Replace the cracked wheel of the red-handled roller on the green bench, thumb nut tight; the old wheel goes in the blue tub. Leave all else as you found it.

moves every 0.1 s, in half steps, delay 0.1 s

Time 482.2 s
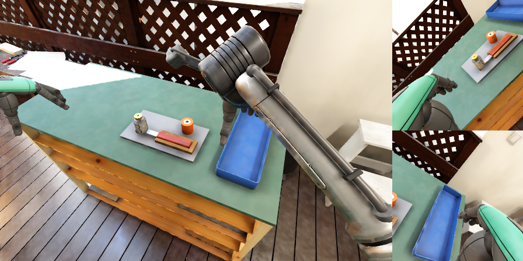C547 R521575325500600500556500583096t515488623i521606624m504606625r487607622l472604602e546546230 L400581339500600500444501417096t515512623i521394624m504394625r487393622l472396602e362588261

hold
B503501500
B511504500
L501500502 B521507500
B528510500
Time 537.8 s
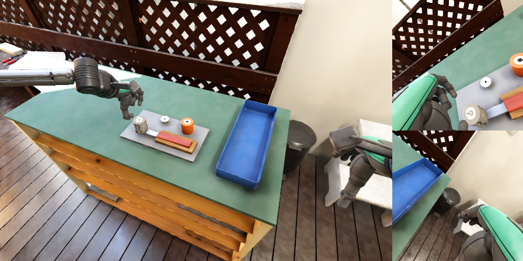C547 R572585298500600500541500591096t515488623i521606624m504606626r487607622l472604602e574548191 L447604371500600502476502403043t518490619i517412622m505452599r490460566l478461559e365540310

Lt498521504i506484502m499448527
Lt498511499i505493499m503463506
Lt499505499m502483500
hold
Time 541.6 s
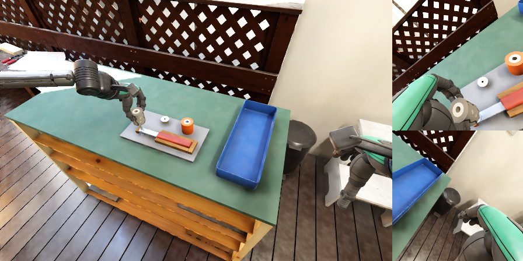C547 R572585298500600500541500591096t515488623i521606624m504606626r487607622l472604602e574548191 L448602371500600502469502405037t515481625i524429625m506429625r490459557l479459552e364540309

L529430487498514501500e506484506
L558448479498516501500e527490522
L583476470500516500500r499499499l500500499e544496533
L594500466500516500500e556508537
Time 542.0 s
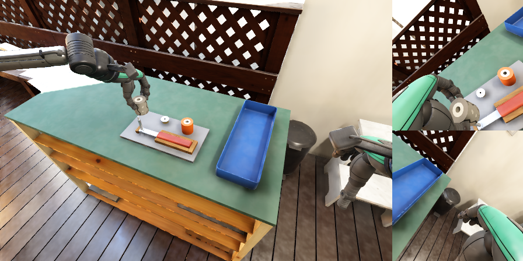C547 R572585298500600499541500591096t515488623i521606624m504606626r487607622l472604602e575549191 L458591367500600502459502409037t515481625i524429625m506429625r490458556l478458551e368538313

L602508464500516500500e565510538
L599512462500514500500
L598512460499514498500
L599510462499514498500
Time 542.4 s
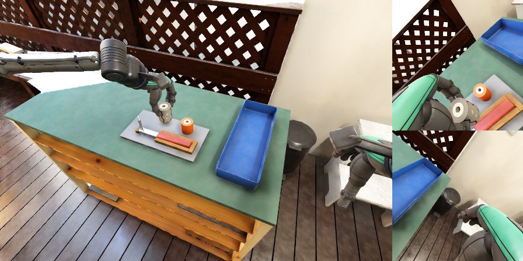C547 R572585298500600500541500591096t515488623i521606624m504606626r487607622l472604602e575548191 L479593360501600501449501414037t515481625i524429625m506429625r490457556l478458551e382540321

L599508462502514499500
L599510462502514499500e581506520
L599510462500516500500e584504515
L599508462499516498500e586506509
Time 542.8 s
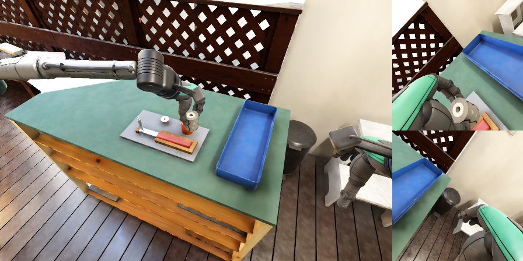C547 R572585298500600500541500591096t515488623i521606624m504606626r487607622l472604602e574548191 L500595353500600501440501420037t515481625i524429625m506429625r490457556l478458551e400542325

L599510462499514498500e587510505
L597510463502514499500e587510499
L597508463502516499500e591510493
L597510463501516497500e584510487
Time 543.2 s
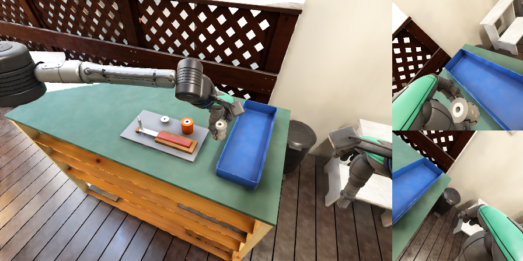C547 R572585298500600500541500591096t515488623i521606624m504606626r487607622l472604602e574548191 L521598345500600501432501427037t515481625i524429625m506429625r490457556l478458551e418544326

L586522467499512498500e577514483
L567532474500510500500e563516481
L539538484e538518486
L513534495e514516493
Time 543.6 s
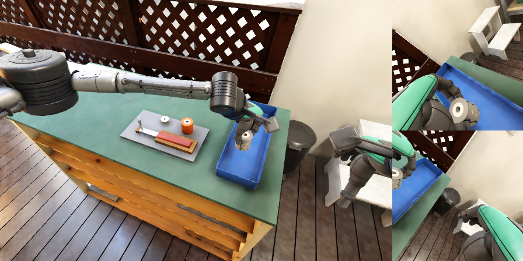C547 R572585298500600500541500591096t515488623i521606624m504606626r487607622l472604602e574548191 L536604340500600501427501432037t515481625i524429625m506429625r490457556l478458551e432547323

L500520500
hold
hold
hold
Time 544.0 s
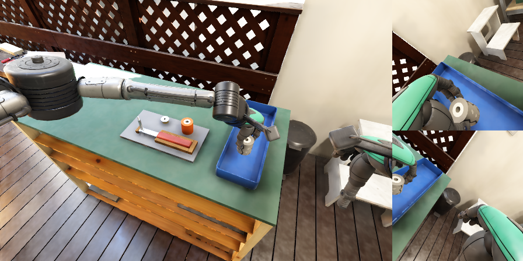C547 R572585298500600500541500591096t515488623i521606624m504606626r487607622l472604602e574548191 L536606340501600501427501432037t515481625i524429625m506429625r490457556l478458551e432548322

L502516499
L504534499
L505546496
L504548499
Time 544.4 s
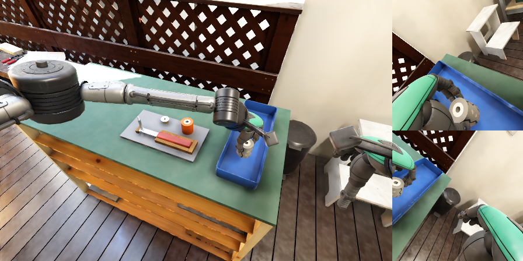C547 R572585298500600500541500591096t515488623i521606624m504606626r487607622l472604602e574548191 L537612340501600501427501432037t515481625i524429625m506429625r490457556l478458551e433551321

L502544499
L500536500
L499526498
L499520498t501488498i499506499m500506498
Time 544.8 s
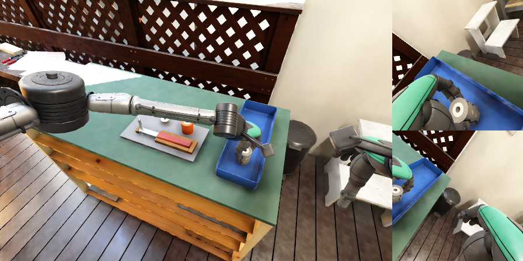C547 R572585298500600500541500591096t515488623i521606624m504606626r487607622l472604602e574548191 L537620340501600501427501432037t515481625i524429625m506429625r490457556l478458551e435555320

L500510500t500496500i500502500m500502500
L500502500t500501500i500499500m500499500
Lt500501500i500499500
Lt500501500i500498500m500498500
L498500501t500502500i500497500m500497500
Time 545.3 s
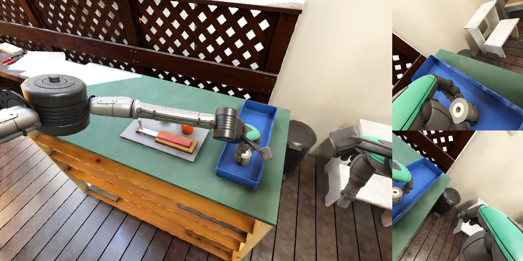C547 R572585298500600500541500591096t515488623i521606624m504606626r487607622l472604602e574548191 L537622340501600501427501432041t515483625i524428625m506427626r490457556l478458551e435556319

Lt500505500i500494500m500493500r500501501l500501501
Li500493500m500493500r501503503
Lt500502500r500502506l501502505
Ll501501503
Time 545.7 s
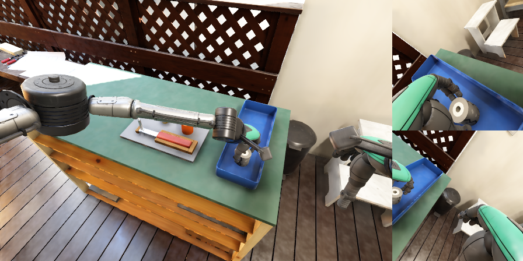C547 R572585298500600500541500591096t515488623i521606624m504606626r487607622l472604602e574548191 L537622340501600501427501432052t515487625i524420625m506420626r490460559l478460553e435556319

Lr500500503l501501506
Lr500500502
Lr500500502l500501504
Lr500500502l500500502
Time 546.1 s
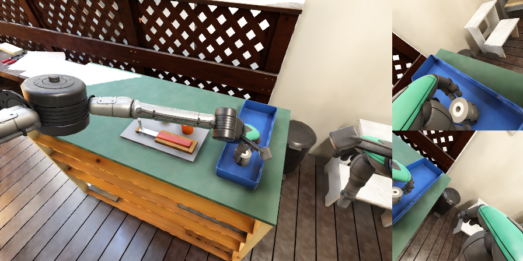C547 R572585298500600500541500591096t515488623i521606624m504606626r487607622l472604602e574548191 L537622340501600501427501432052t515487625i524420625m506420626r490460564l478461559e435556319

Lr500500502
L500496500r500500502
L500478500500496500500e499484504
L497456503500488500500e496476508
L478438516500478500500e484470514
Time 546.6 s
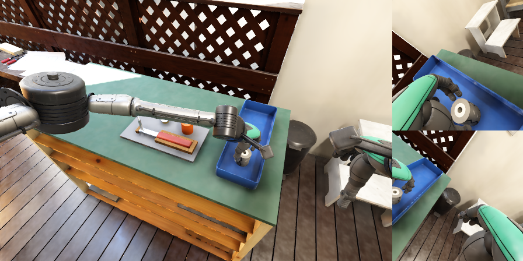C547 R572585298500600500541500591096t515488623i521606624m504606626r487607622l472604602e574548191 L537618340501600501429502429052t515487625i524420625m506420626r490460566l478461560e434553320

L456434531500472500500e466472518
L430456548500470500500e448478521
R498498501 L415484560500472500500e437490519
L407500567500472500500e431496514
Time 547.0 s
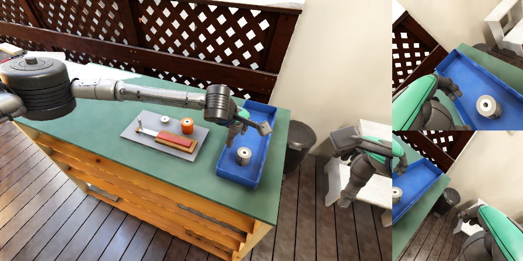C547 R572585298500600500541500591096t515488623i521606624m504606626r487607622l472604602e575549191 L524609349501600502445502417052t515487625i524420625m506420626r490460566l478461560e424549324

L407502567500472500500e432496512
L409502567500474500500e435494508
L408504565499474503500e440496505
L414500563499474503500e445494501
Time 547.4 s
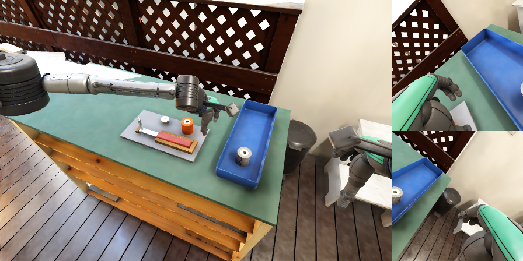C547 R572585298500600500541500591096t515488623i521606624m504606626r487607622l472604602e575549191 L504609362501600502462502407052t515487625i524420625m506420626r490460566l478461560e410548326

L420502556500476500500e451496499
L439502543500482500500
L460502529500490500500
L481500513501496502500
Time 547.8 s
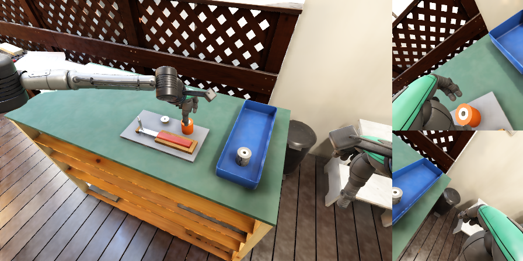C547 R572585298500600500541500591096t515488623i521606624m504606626r487607622l472604602e574548191 L491610371501600501475502403052t515487625i524420625m506420626r490460566l478461560e402548325

hold
hold
hold
L501516502
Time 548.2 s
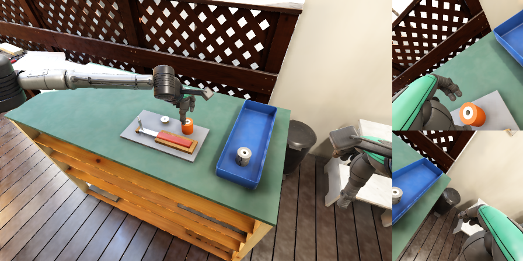C547 R572585298500600500541500591096t515488623i521606624m504606626r487607622l472604602e574548191 L490610372500600502475502403052t515487625i524420625m506420626r490460566l478461560e402548325

L499534504
L499540503
L500534500
L499528498
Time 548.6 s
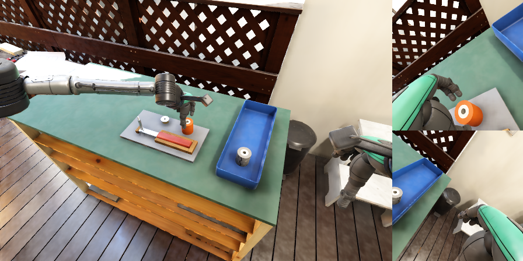C547 R572585298500600500541500591096t515488623i521606624m504606626r487607622l472604602e574548191 L490617372500600502475502403052t515487625i524420625m506420626r490460566l478461560e403550325

L499522498
hold
L500502500
hold
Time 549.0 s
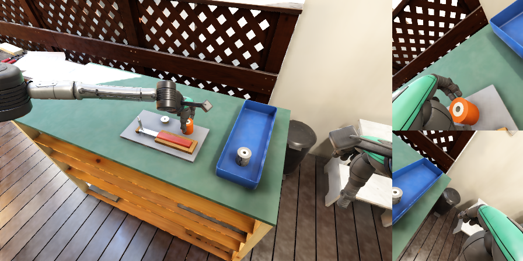C547 R572585298500600500541500591096t515488623i521606624m504606626r487607622l472604602e574548191 L490620372500600502475502403052t515487625i524420625m506420626r490460566l478461560e403552324

Lt500495500i500505500m500506500
L500500500
Lt500495500i500505500m500506500
Lt500495500i500505500m500506500
Lt500495500i500505500m500506500
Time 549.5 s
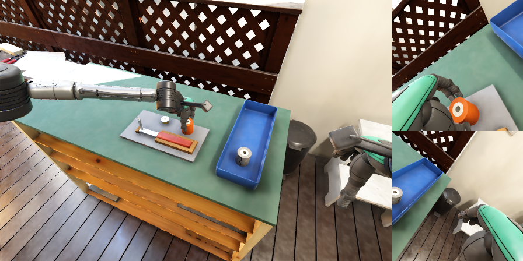C547 R572585298500600500541500591096t515488623i521606624m504606626r487607622l472604602e574548191 L490620372500600502475502403041t515482625i524426625m506427626r490460566l478461560e403552324

Lt500500499i500505500m500501500
Lt500498499i500501500m500502499
Lt500491498i499502499m500504498r500500499l501500499
Lt501485498i499504499m500507498r500500497l501500497
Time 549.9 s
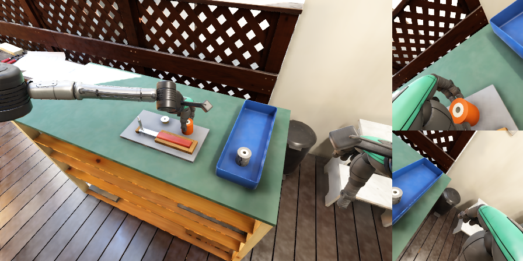C547 R572585298500600500541500591096t515488623i521606624m504606626r487607622l472604602e574548191 L490620372500600502475502403039t515482624i524428625m506428626r490460566l479461559e403552324

Lt501482497i499507499m500508498
Lt501484497r500500497l501500497
Lm500509497r500500497l501500498
Li499507498l500500498
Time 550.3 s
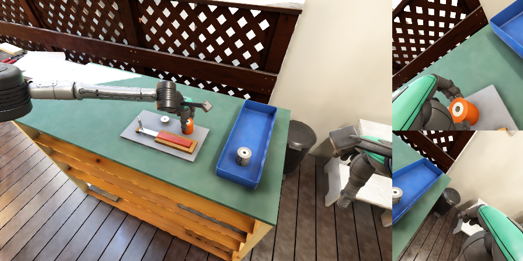C547 R572585298500600500541500591096t515488623i521606624m504606626r487607622l472604602e574548191 L490620372500600502475502403037t515480624i524429626m506428626r490460562l479461556e403552324

Lr500500497l500500498
hold
L500488500r500499497l500499498
L500468500
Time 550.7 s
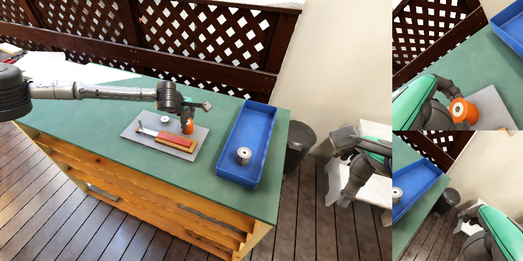C547 R572585298500600500541500591096t515488623i521606624m504606626r487607622l472604602e574548191 L490619372500600502475502403037t515480624i524429625m507428625r490460559l479460554e403552324

L497442499e489472506
L491418499r500499499l500499498e483462506
L475406501e467462501
L454406502e450464497
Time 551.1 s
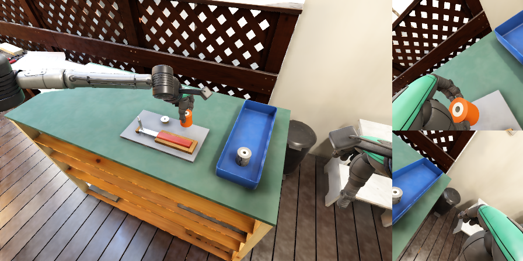C547 R572585298500600500541500591096t515488623i521606624m504606626r487607622l472604602e575548191 L488604372500600502475502403037t515480624i524429625m507428625r490459557l478459551e399545325

L430426502r499499499l500499499e433470490
L411448502e417476481
L399464502
L394476502
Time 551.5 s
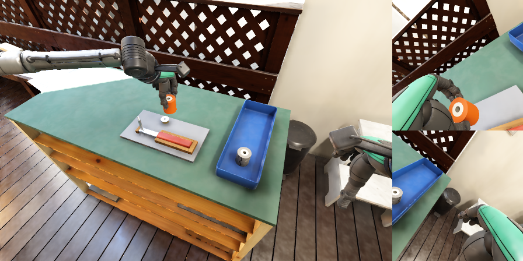C547 R572585298500600500541500591096t515488623i521606624m504606626r487607622l472604602e575548191 L471592372501600502475502403037t515480624i524429625m507428625r490458556l478458551e383540321

L396482501
L403486501
L420488501
L443492501
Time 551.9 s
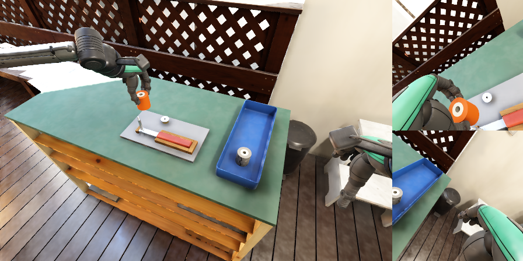C547 R572585298500600500541500591096t515488623i521606624m504606626r487607622l472604602e574548191 L451589372501600502475502403037t515480624i524429625m507428625r490458556l478458551e366538312

L468496501
L487498500
hold
hold
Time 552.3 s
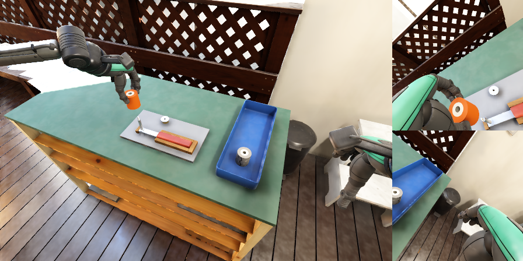C547 R572585298500600500541500591096t515488623i521606624m504606626r487607622l472604602e574548191 L447588372500600502475502403037t515480624i524429625m507428625r490458556l478458551e363537309

L502514495
L506530492
L505542490
L504544492
L502538495
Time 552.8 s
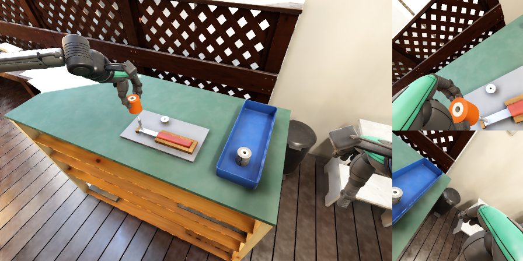C547 R572585298500600500541500591096t515488623i521606624m504606626r487607622l472604602e575548191 L448595371500600502475502403037t515480624i524429625m507428625r490458556l478458551e364539310

L501528497
L500524500
L500522500
L500520500
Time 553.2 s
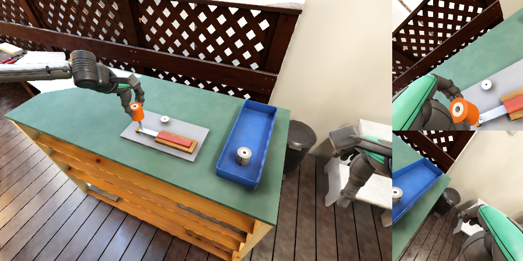C547 R572585298500600500541500591096t515488623i521606624m504606626r487607622l472604602e575548191 L448601370500600502475502403037t515480624i524429625m507428625r490458556l478458551e365540310

L500518500
L500510500
hold
hold
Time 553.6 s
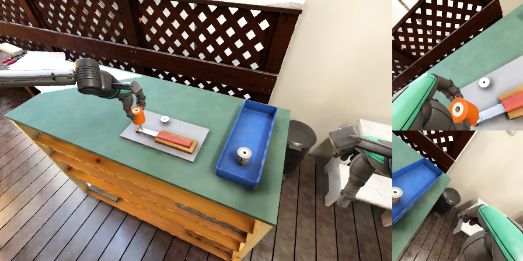C547 R572585298500600500541500591096t515488623i521606624m504606626r487607622l472604602e575548191 L448605370500600502475502403037t515480624i524429625m507428625r490458556l478458551e365541310

hold
hold
L499516498
L499534498
L499544498t499485497i500506499m499508498r500499500
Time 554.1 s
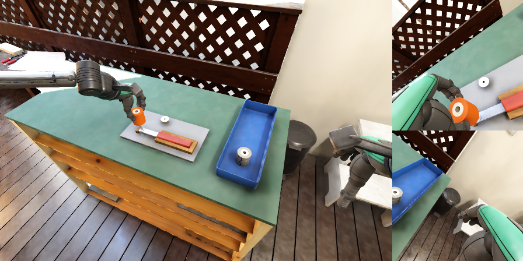C547 R572585298500600500541500591096t515488623i521606624m504606626r487607622l472604602e575548191 L448608370500600502475502403037t516480624i524429625m507428625r490458556l478458551e365541311

L500542500
L500534500e508502506
L500522500t500489498i499505499m500506498
L500510500t501496500i500502500m500502500
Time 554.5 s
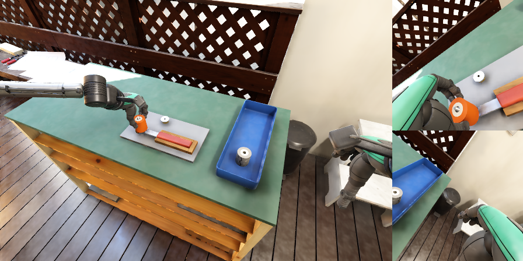C547 R572585298500600500541500591096t515488623i521606624m504606626r487607622l472604602e574548191 L448615371500600502475502403037t514480624i524429625m506428626r490457556l478458551e367542312

Lt501501500i500499500m500499500
Lt501501500i500499500m500499500
Lt500501500i500498500m500498500
Lt500502500i500497500m500498500
Lt500505500i500494500m500494500r500501501l500501501
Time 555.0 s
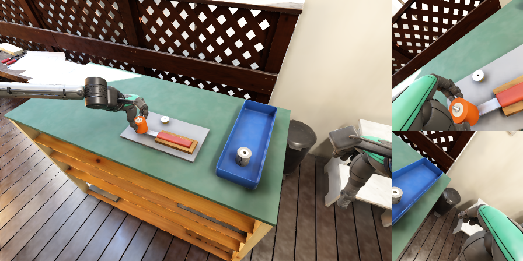C547 R572585298500600500541500591096t515488623i521606624m504606626r487607622l472604602e574548191 L448616370500600502475502403041t515482625i524427625m506426626r490457556l478458551e367543312

Li500494500m500494500r500500503
Li499496500r500501504l501502505
Lt500501500m500498499r500503505l501501504
Lr500502506l501501506
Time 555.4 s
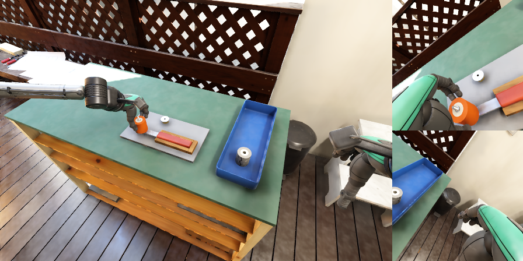C547 R572585298500600500541500591096t515488623i521606624m504606626r487607622l472604602e574548191 L448616370500600502475502403052t515487625i524421625m506420626r490458560l478460554e367543312

Li500499500
Lr500499503l501501503
Lr500500502l500500502
Ll500500501
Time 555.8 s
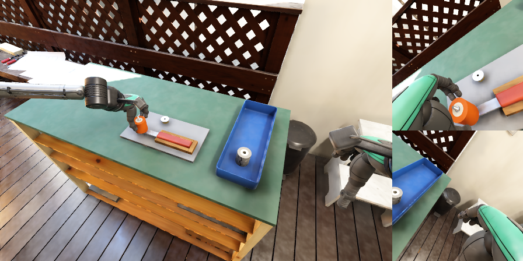C547 R572585298500600500541500591096t515488623i521606624m504606626r487607622l472604602e574548191 L448616370500600502475502403052t515487625i524420625m506419625r490460566l478461559e367543312

L499496498t500497500i500503500m500502500l500500501
L499478498t500495500i500505500m500505500
L503458503t500495500i500505500
L522446515t500495500i500504500m500505500
L545448531t500498500i500501500m500501500
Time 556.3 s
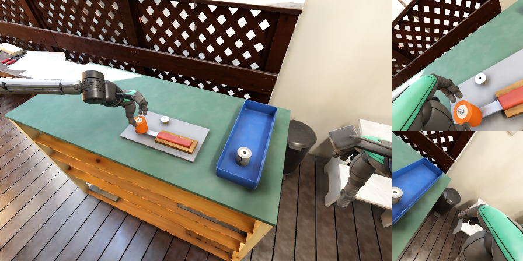C547 R572585298500600500541500591096t515488623i521606624m504606626r487607622l472604602e574548191 L449609371500600502475502403042t515482625i524425625m506425625r490460566l478461560e367541312

L570468547t500493499i500504500m500503500r500499498l501500499
L583496555t500499500i500501500m501500500r500499500l501500500
L574532546t500494499i500504500m500503500r500500499l500500499e581516537
L552558532t500502500i500499500m500500501r500500501l500500501
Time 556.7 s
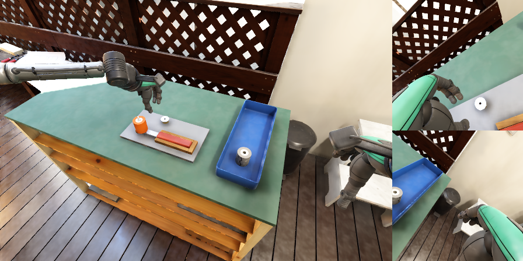C547 R572585298500600500541500591096t515488623i521606624m504606626r487607622l472604602e574548191 L464607382500600501475501403036t515478624i524428625m506426625r490459565l479461559e382544320

L525558517
L506546504m500499500
L498524501
hold
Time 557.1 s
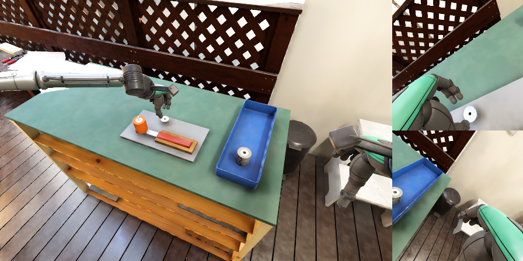C547 R572585298500600500541500591096t515488623i521606624m504606626r487607622l472604602e574548191 L467617384500600502475502403038t515479624i524427625m506426625r490460566l479461560e387547322

hold
hold
L499516498
L499530496
L499534498
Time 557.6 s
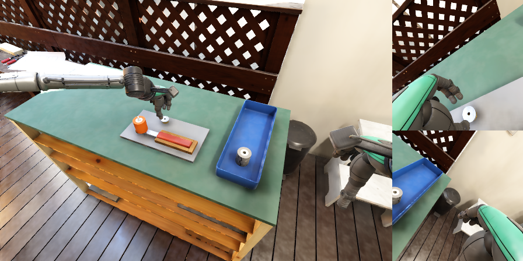C547 R572585298500600500541500591096t515488623i521606624m504606626r487607622l472604602e574548191 L468619384500600502475502403038t515480624i524427625m506426625r490460566l479461560e388548322

L500526500
L500522500
L499518498
L500510500
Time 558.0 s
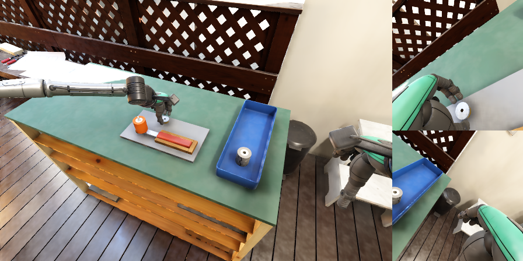C547 R572585298500600500541500591096t515488623i521606624m504606626r487607622l472604602e574548191 L468624384500600502475502403038t515480624i524427625m506426625r490460566l479461560e389550321

hold
hold
Lt500497500i500503500m500503500
Lt500495500i500505500m500505500
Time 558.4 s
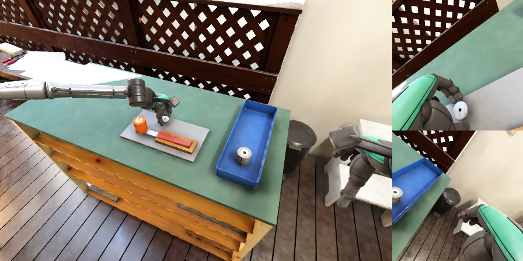C547 R572585298500600500541500591096t515488623i521606624m504606626r487607622l472604602e574548191 L468625384500600502475502403037t515479624i524427625m506427625r490460566l479461560e389551322

L499500498i500505500m500505500
Lt500496500i500505500m500505500
Lt500497500i500505500m500505500
Lt500501500i500505500m500505500
